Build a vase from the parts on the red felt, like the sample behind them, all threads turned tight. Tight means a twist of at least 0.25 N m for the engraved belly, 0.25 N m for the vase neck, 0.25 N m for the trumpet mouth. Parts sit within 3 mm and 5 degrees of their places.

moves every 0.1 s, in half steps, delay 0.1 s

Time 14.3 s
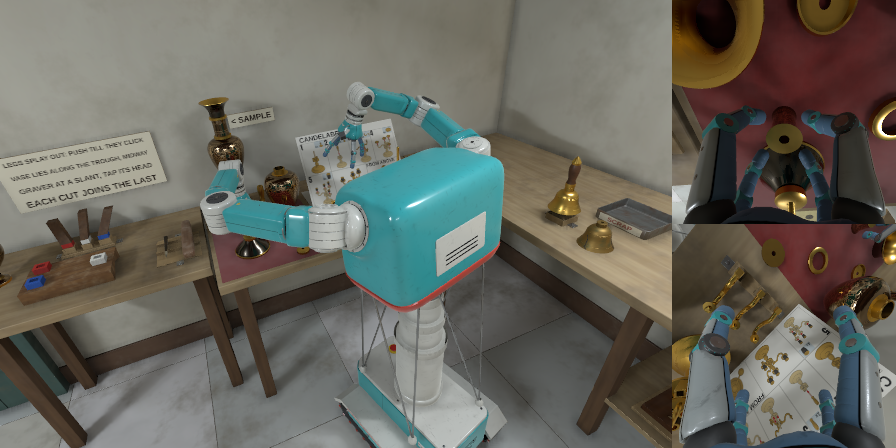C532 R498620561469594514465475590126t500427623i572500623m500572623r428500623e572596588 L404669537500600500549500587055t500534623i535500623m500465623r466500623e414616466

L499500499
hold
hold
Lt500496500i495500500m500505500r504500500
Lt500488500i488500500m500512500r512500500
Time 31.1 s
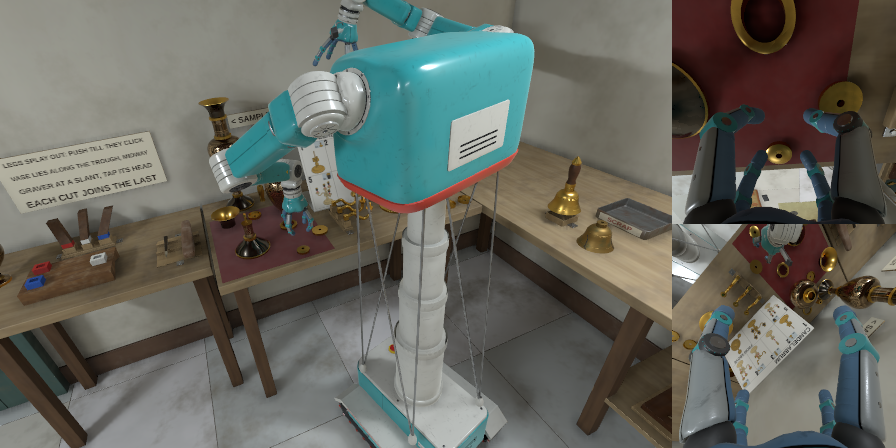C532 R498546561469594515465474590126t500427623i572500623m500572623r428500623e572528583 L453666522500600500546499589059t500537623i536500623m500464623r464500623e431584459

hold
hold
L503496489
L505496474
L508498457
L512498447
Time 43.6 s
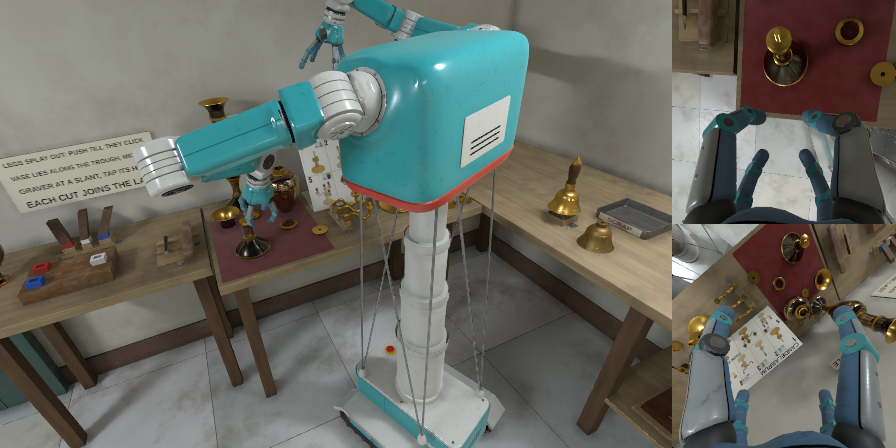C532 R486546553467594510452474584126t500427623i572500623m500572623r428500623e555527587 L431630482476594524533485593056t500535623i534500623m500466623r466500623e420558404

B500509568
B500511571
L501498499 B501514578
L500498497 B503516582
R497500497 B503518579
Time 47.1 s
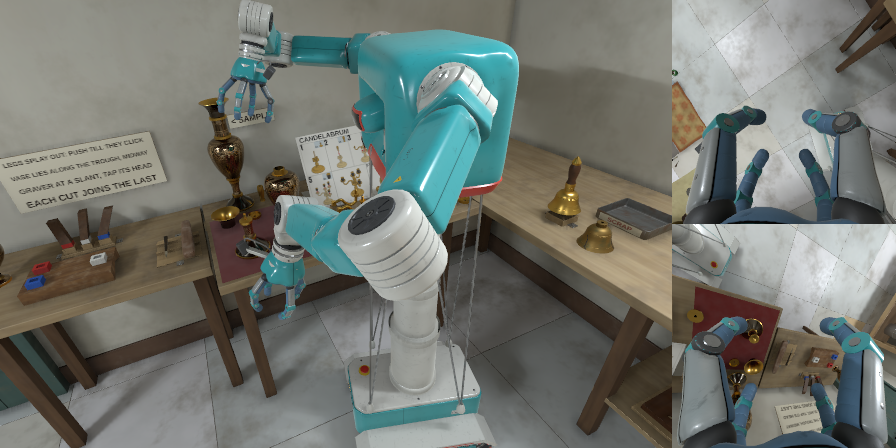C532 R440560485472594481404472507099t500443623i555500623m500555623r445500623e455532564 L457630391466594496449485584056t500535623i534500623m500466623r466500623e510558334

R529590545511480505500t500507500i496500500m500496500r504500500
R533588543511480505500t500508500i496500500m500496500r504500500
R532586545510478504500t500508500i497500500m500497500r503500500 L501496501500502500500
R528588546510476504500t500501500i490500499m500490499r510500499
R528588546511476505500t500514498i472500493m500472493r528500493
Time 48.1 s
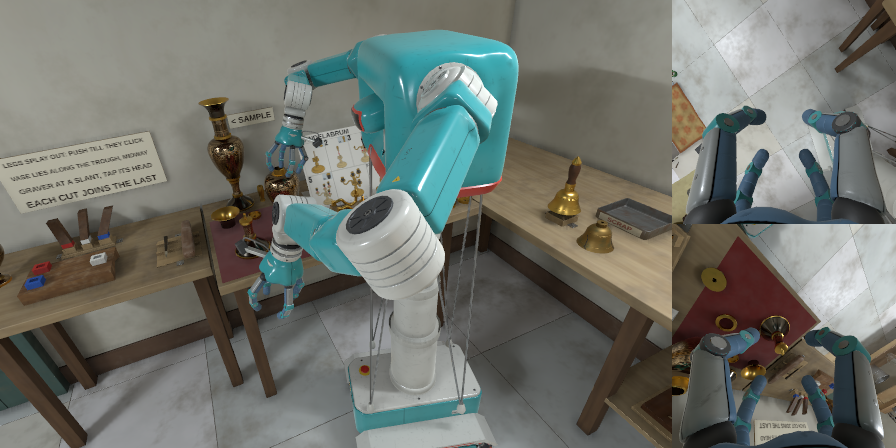C532 R455609509470595488413467462071t500457623i541500623m500541623r459500623e470558588 L456630392466594497449485585056t500535623i534500623m500466623r466500623e510558334

R529588545511476503500
R529588545513476501500
R528586543513478498500
R526586542514480491500
R525582541515480481500
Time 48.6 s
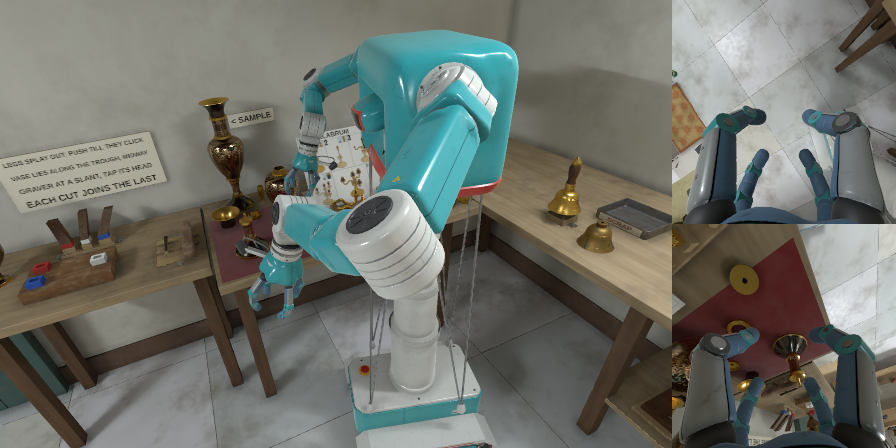C532 R463634521471595491425472440074t500457623i544500623m500544623r456500623e481566596 L456630392466594497449485585056t500535623i534500623m500466623r466500623e510558334

R525578541514482474500e503506500
R523578539511484471500e498506496
R522574538508486474500
R522568535504488479500
R519552526503490486500
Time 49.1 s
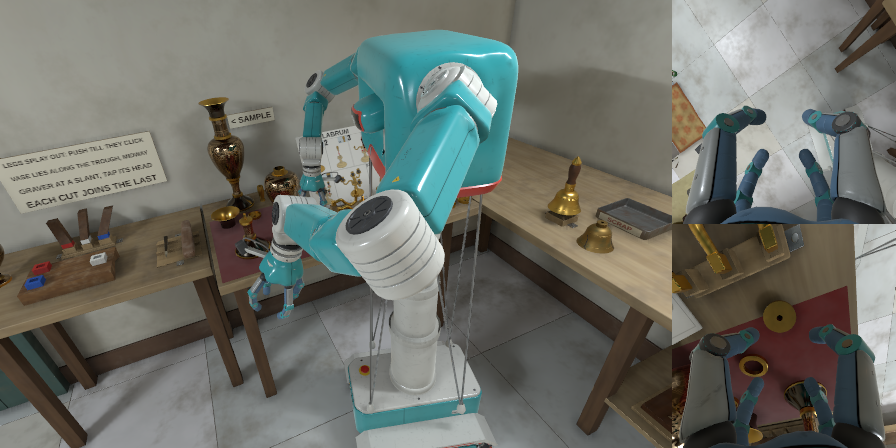C532 R469656532493600499433495426074t500457623i544500623m500544623r456500623e483569597 L456630392466594497449485585056t500535623i534500623m500466623r466500623e510558334

R512534517
R506518511501498499500
R503508506
hold
hold
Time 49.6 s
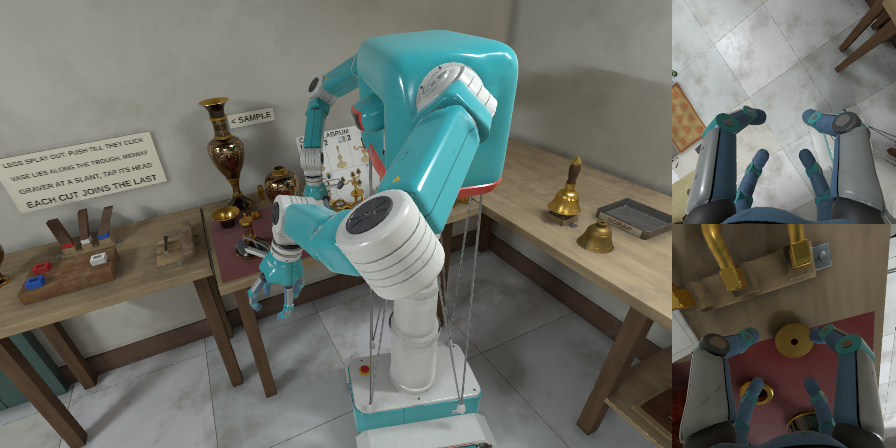C532 R472665537500600500436500423074t500457623i544500623m500544623r456500623e484572596 L456630392466594496449485585056t500535623i534500623m500466623r466500623e510558334

hold
hold
R500482500499500501500
R500462500499500504500
R497442500499500513500
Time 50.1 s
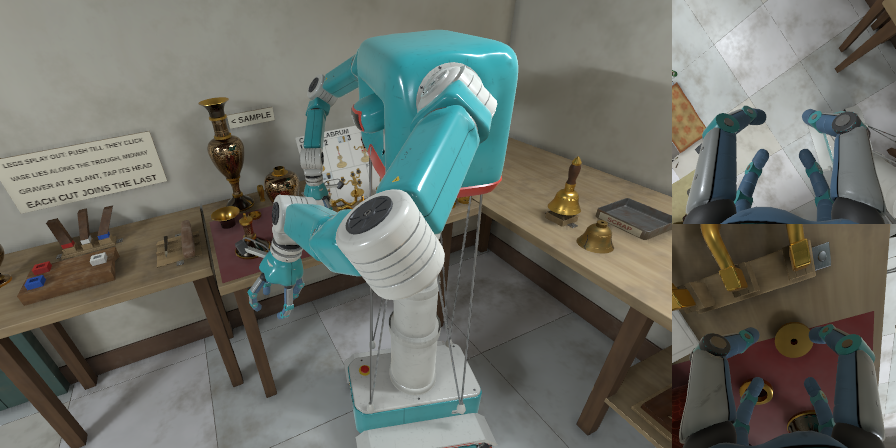C532 R472664537499600500436500423074t500457623i544500623m500544623r456500623e485572597 L456630392466594496449485585056t500535623i534500623m500466623r466500623e510558334

R493428499499500518500
R482416496498502517500
R472412495498502517500
R467418494498500520500e495454511
R465424494498500526500
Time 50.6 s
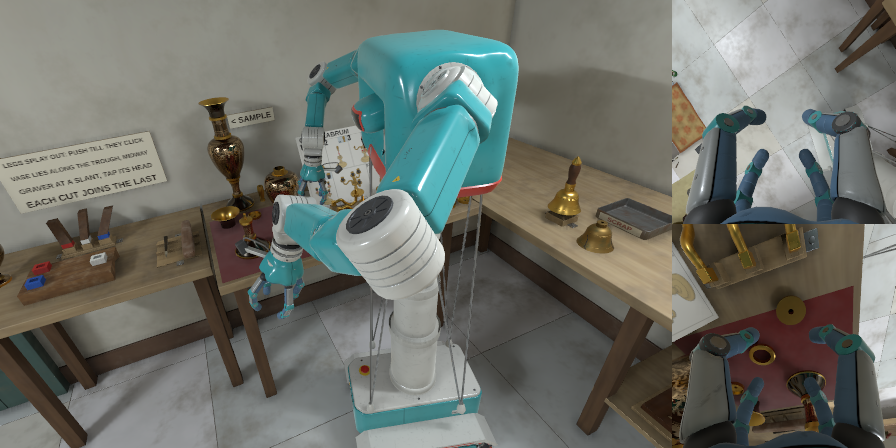C532 R468645536486599498436489424074t500457623i544500623m500544623r456500623e486562602 L456630392466594496449485585056t500535623i534500623m500466623r466500623e510558334

R465436494498502526500
R467448494496502521500
R474462495499500513500
R482474496500500506500
R491486497
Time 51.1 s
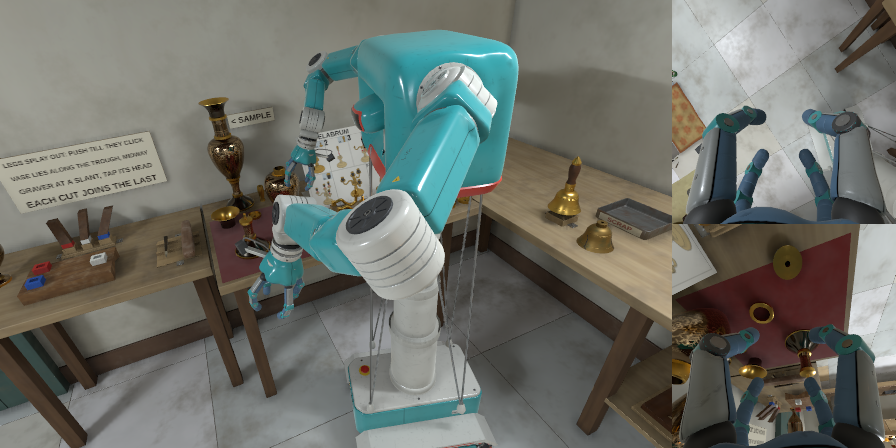C532 R458629534467594496439476424074t500457623i544500623m500544623r456500623e485554604 L456630392466594497449485585056t500535623i534500623m500466623r466500623e510558334

R497494500499500501500
R500496500
hold
hold
hold
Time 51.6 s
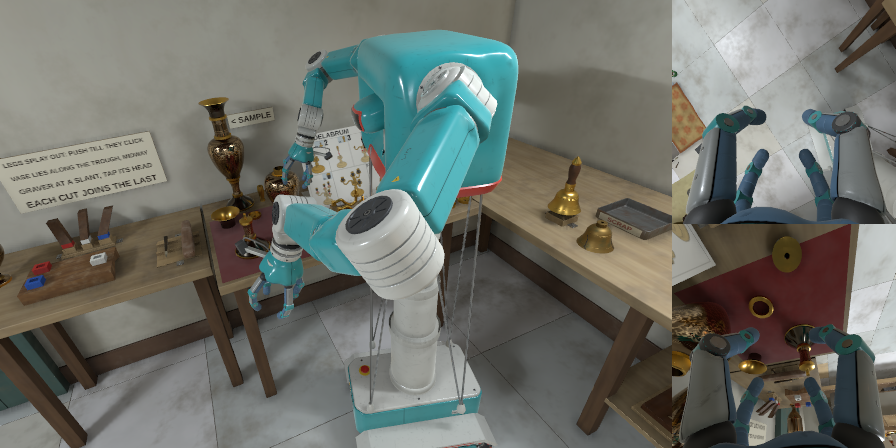C532 R457628534466594496439475425074t500457623i544500623m500544623r456500623e485553604 L456630392466594497449485585056t500535623i534500623m500466623r466500623e509558334

R501498501 L501498501 B499501501
B499501505
B499501507
hold
hold
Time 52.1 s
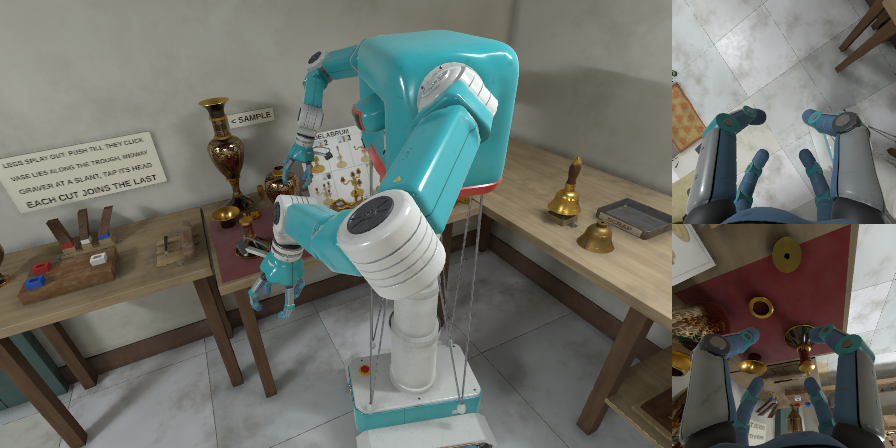C532 R457628534466594496440475424074t500457623i544500623m500544623r456500623e485553604 L456630392466594496449485585056t500535623i534500623m500466623r466500623e510558335

hold
hold
hold
hold
hold
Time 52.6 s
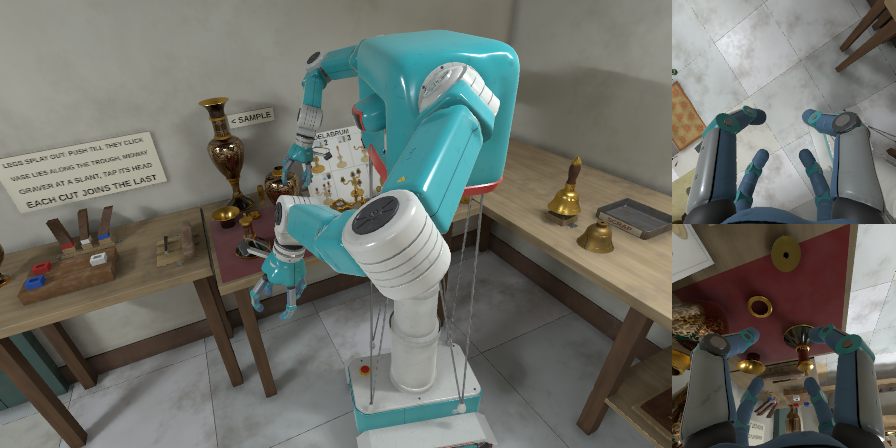C532 R457628533466594495440475424074t500457623i544500623m500544623r456500623e484553604 L457630391466594496448485584056t500535623i534500623m500466623r466500623e511558334

hold
hold
R507512498500500497500 B500500500
R513530498500500494500
R518548498503500486500
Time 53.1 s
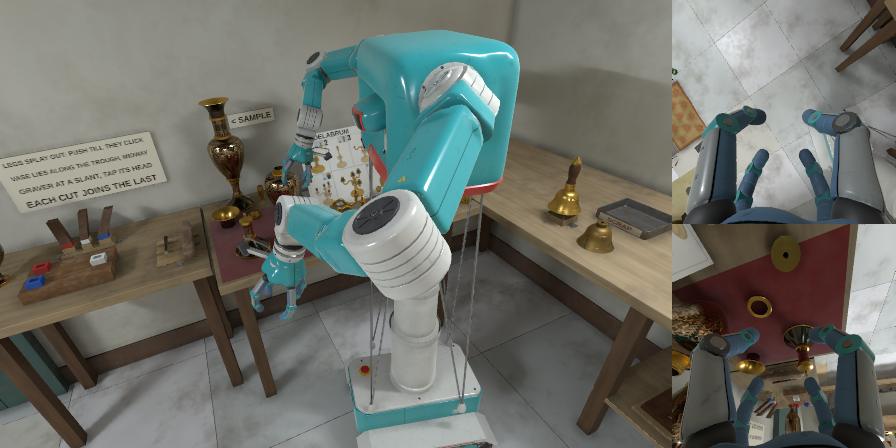C532 R457629533467594495440475424074t500457623i544500623m500544623r456500623e484554603 L457630391466594496448485584056t500535623i534500623m500466623r466500623e511558334

R524560498504498479500
R527570498504498476500
R532580498504498476500
R534586496504498479500
R532584498502498480500
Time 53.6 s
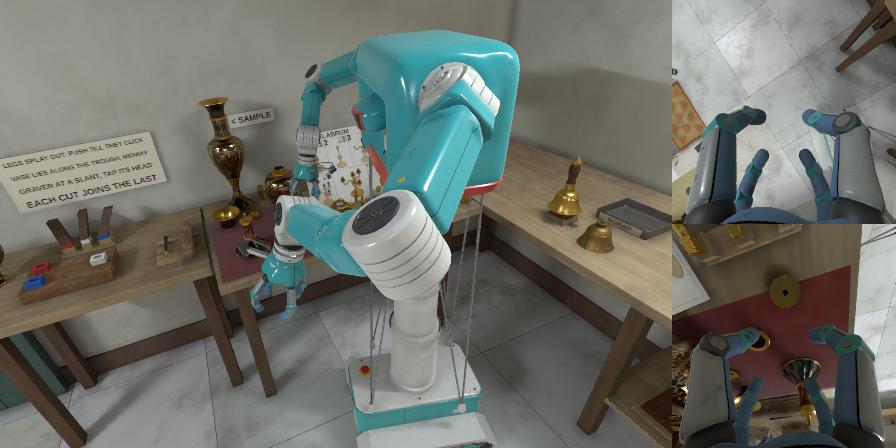C532 R464647533484599498438489423074t500457623i544500623m500544623r456500623e482564599 L457630391466594496448485584056t500535623i534500623m500466623r466500623e511558334

R530574498501500482500e495538476
R524562498501500484500
R516544498503500491500
R514528500501500496500
R508512500
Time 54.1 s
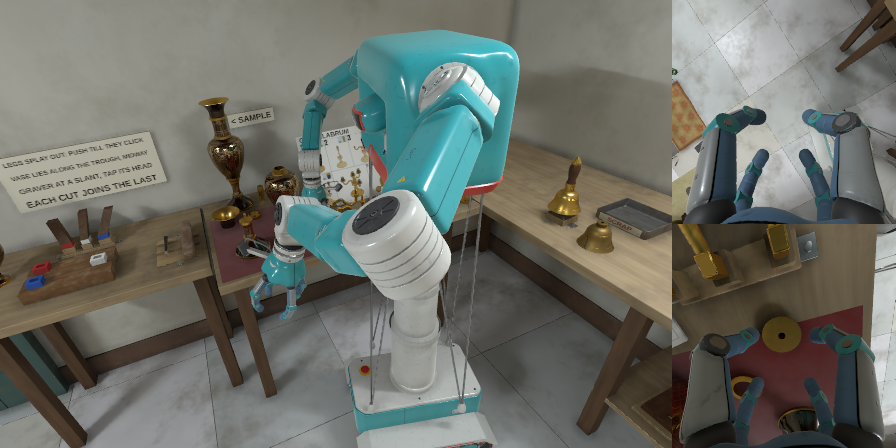C532 R471666532499600500437500422074t500457623i544500623m500544623r456500623e482574593 L457630391466594496448485584056t500535623i534500623m500466623r466500623e511558334

R504504501
hold
hold
hold
R500506500
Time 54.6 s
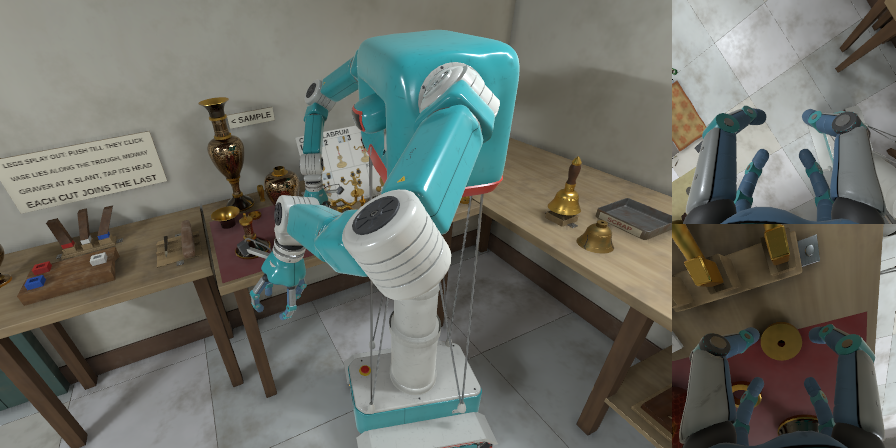C532 R472668532500600500437500422074t500457623i544500623m500544623r456500623e482576593 L457630391466594496448485584056t500535623i534500623m500466623r466500623e511558334

R500516503
R500528506
R500536506
R502538504
R501536501
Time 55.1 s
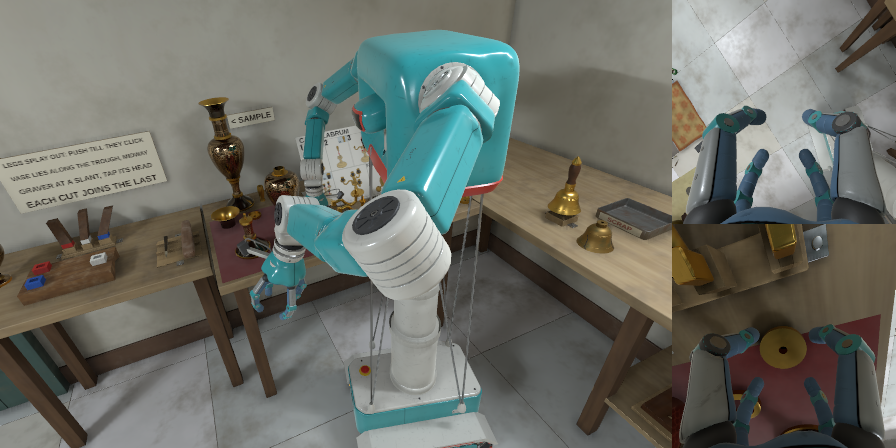C532 R472674533500600500437500422074t500457623i544500623m500544623r456500623e483579591 L457630391466594496448485584056t500535623i534500623m500466623r466500623e511558334

R500526500
R500516500
R501510501
R501510501
hold
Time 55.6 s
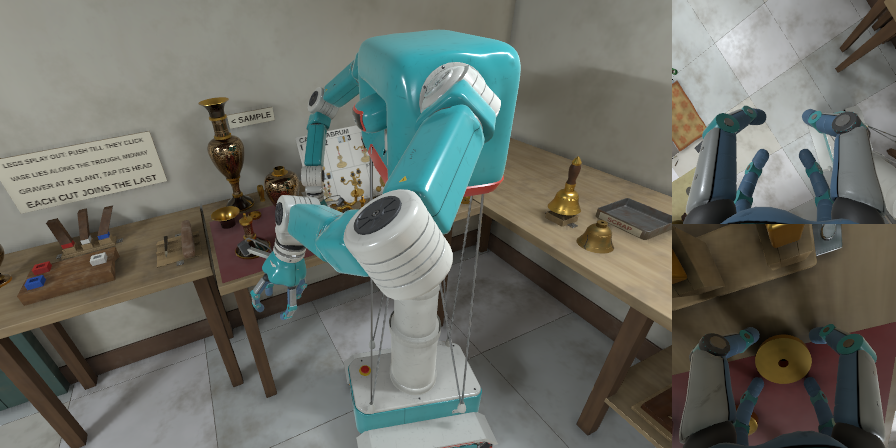C532 R471679533500600500438499422073t500456623i543500622m500543623r456500623e484582590 L458630391466594496448485584056t500535623i534500623m500466623r466500623e511558334

hold
Rt500504500i496500501m500496500r504500500
Rt500512500i488500501m500488500r512500500
hold
Rt500511500i488500501r511500500
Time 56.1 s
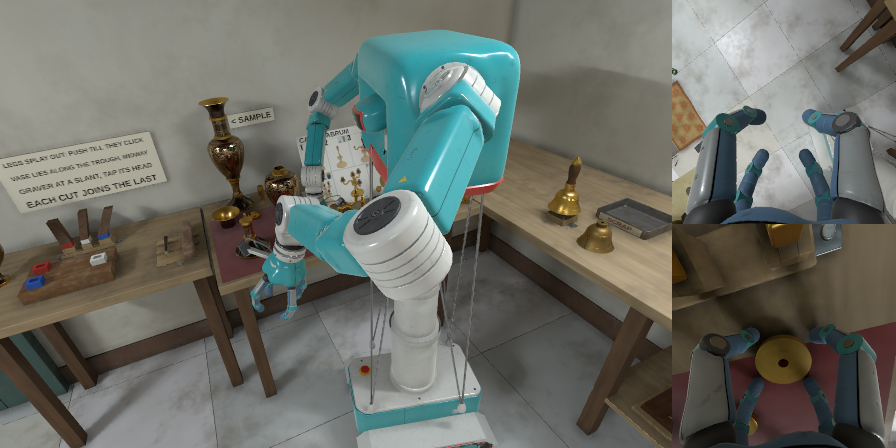C532 R472679533500600499438500422069t500458623i543500623m500541623r458500623e484582590 L457630391466594496448485584056t500535623i534500623m500466623r466500623e511558334

R499510504501500501500t500513496i478500495m500482495r519500495
Rt500526489i460500483m500466483r535500483
R497508503t500534481i453500472m500455470r545500471
R496492502t500532483i461500478m500458473r542500474
R487474499t500530485i463500480m500459475r541500476
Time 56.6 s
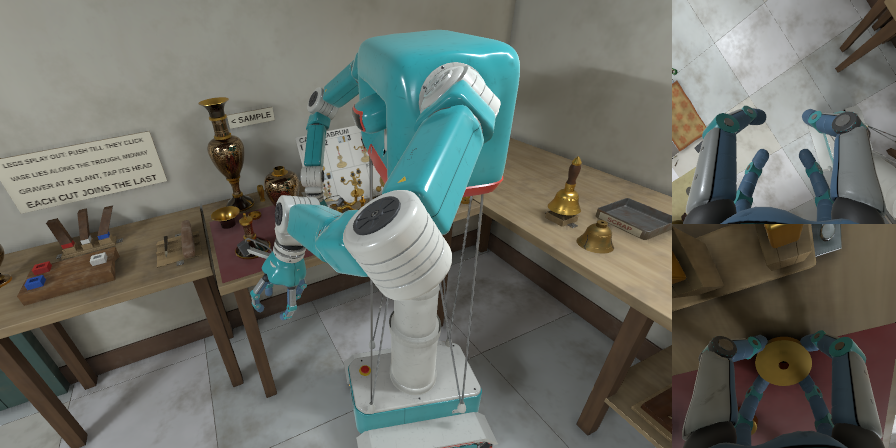C532 R472679533501600500438500422051t500467622i532500622m500532622r468500622e483582589 L457630391466594496448485584056t500535623i534500623m500466623r466500623e511558334

R472450492499492504500t500529486i464500481m499460477r540500477
R456434485499482510500i464500482m499460477r539500478
R440426481499472521500t500528487m499461478
R432426479498464531500i465500483m499461478r538500479
R429430479501458534500m498461478e476458499
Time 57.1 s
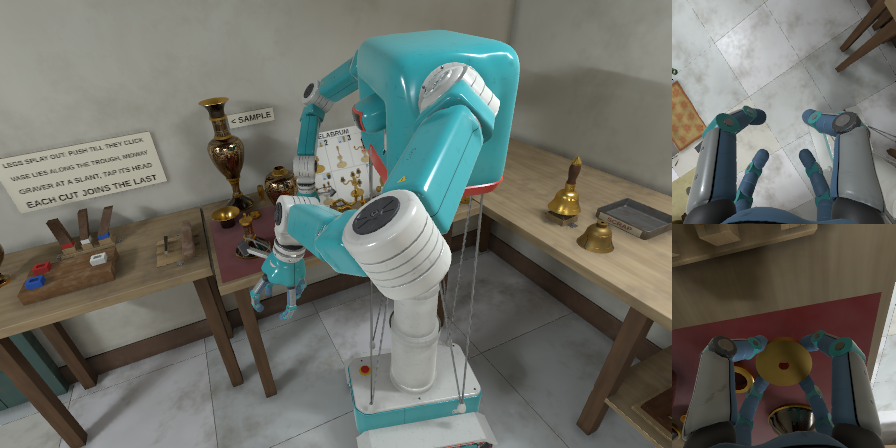C532 R462667530492600499448495415050t500468622i532500621m500531622r468500622e479574591 L457630391466594496448485584056t500535623i534500623m500466623r466500623e511558334

R429434476504454534500m498461478e473458493
R425434475508452527500m498462478
R425436478512452514500m498462478
R422436478515452495500i466500483m497462478
R420436476517452480500m497462478
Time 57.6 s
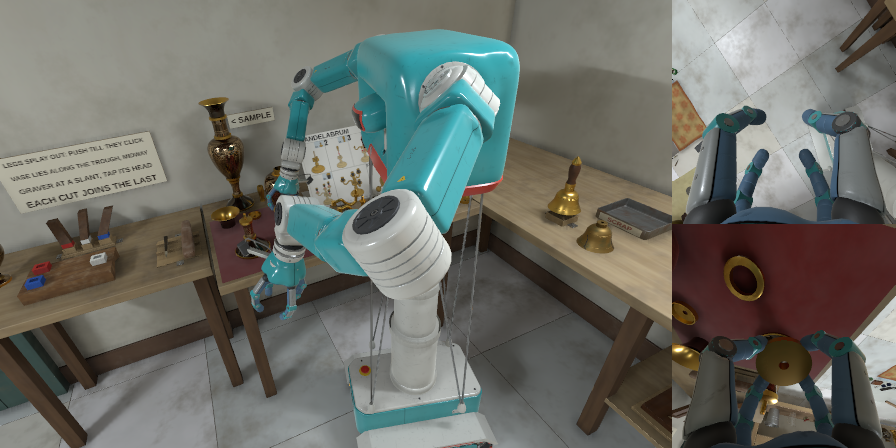C532 R441649524469595494490490401050t500468622i532500622m500531622r468500622e471562588 L457630391466594496448485584056t500535623i534500623m500466623r466500623e511558334

R419434475515454470500m497462478
R422436475515458467500m497462478
R433442477511464471500m497462478
R447450480505474477500m496462478
R463462487501482487500m496462478
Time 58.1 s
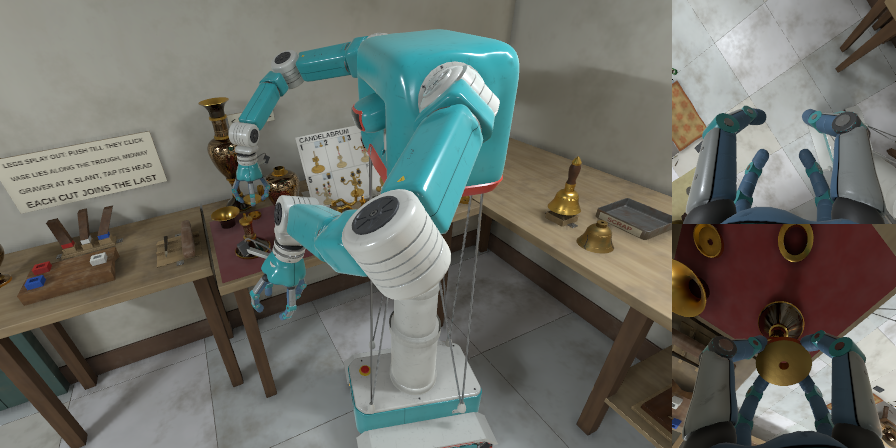C532 R420634518494600499529501404050t500468622i532500621m500531622r468500622e458547573 L457630391466594496448485584056t500535623i534500623m500466623r466500623e511558334

R477476492501490496500i466500484m496462479
R487486496m496462478
R496494499500498500500m496462478
Rm496462478
Rm496462478
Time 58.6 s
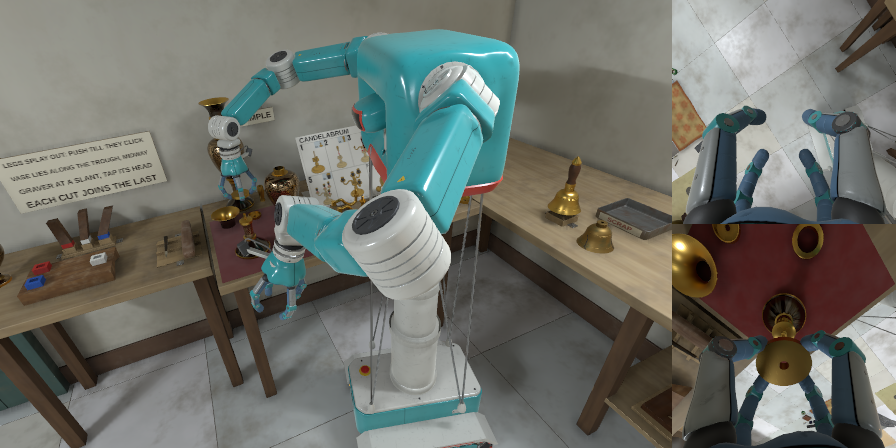C532 R413628516500600500537500407050t500468622i532500622m500531622r468500622e456546567 L457630391466594496448485584056t500535623i534500623m500466623r466500623e511558334

Rm495462478r538500478
Ri467500484m495462478
Rm495462478r539500478
R501506499i467500485m495462478
R500516497m495461478
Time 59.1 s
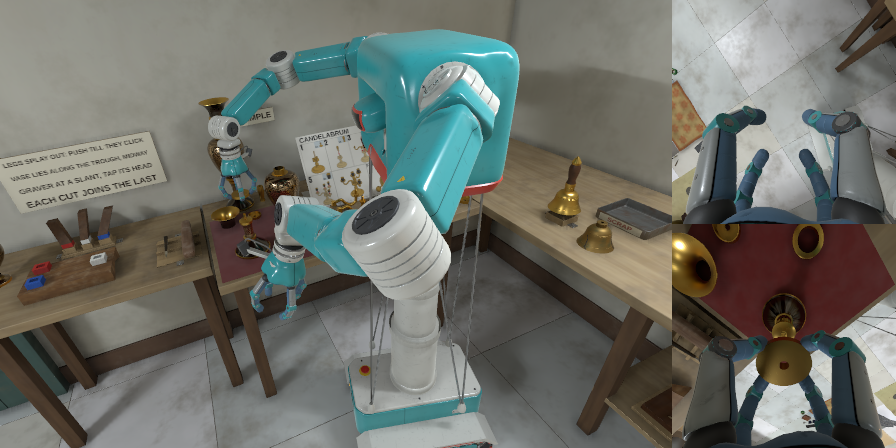C532 R414628516500600500537500407050t500468622i532500622m500531622r468500622e456546568 L457630391466594496448485584056t500535623i534500623m500466623r466500623e511558334

R501528496m495461478
R500536494m495462478
R501536496m495462478r539500477
R501532499i468500485m495462478
R500524500m494462478
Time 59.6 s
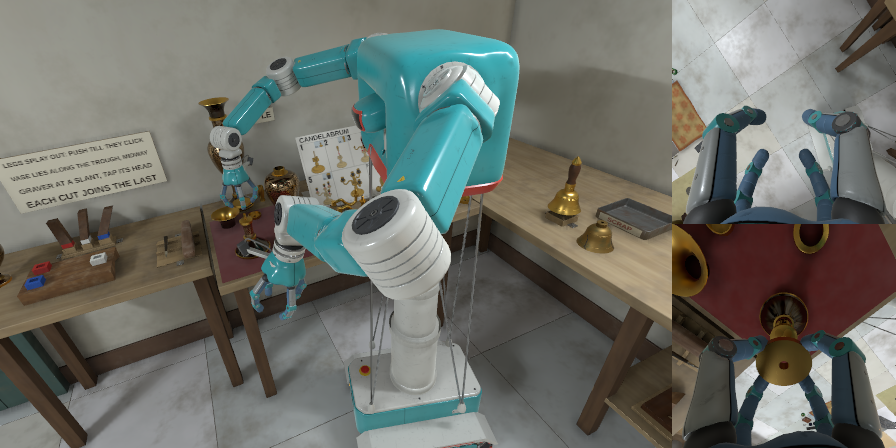C532 R413636515500600500537500407050t500468622i532500622m500531622r469500622e456552565 L457630391466594496448485584056t500535623i534500623m500466623r466500623e511558334

R501516501i468501486m494462478
R503506500m494462478
Rm494462478
R501496499t499527487m494462478
Rm494462478r540500476
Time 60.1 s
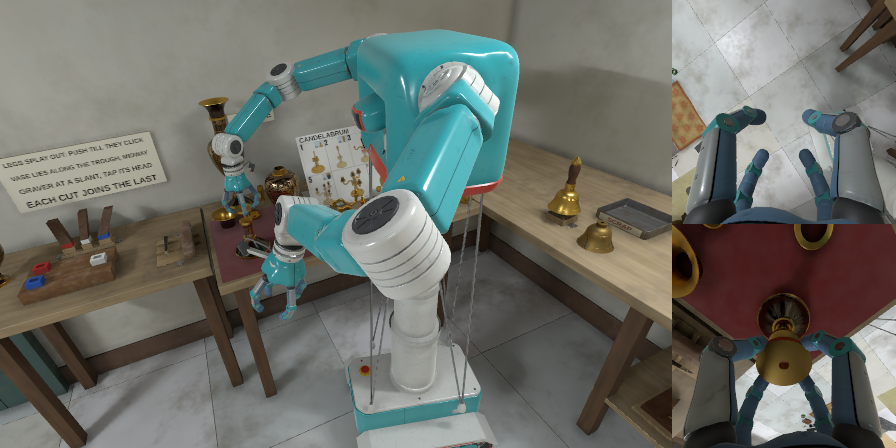C532 R413641515500600500537500407050t500468622i532500622m500531622r469500622e456555564 L457630391466594496448485584056t500535623i534500623m500466623r466500623e511558334

Ri469501486m494462478
Rm494462478
Rm494462478r539500477
R500502500i469501487m494462478
R500506500i469501487m493462478
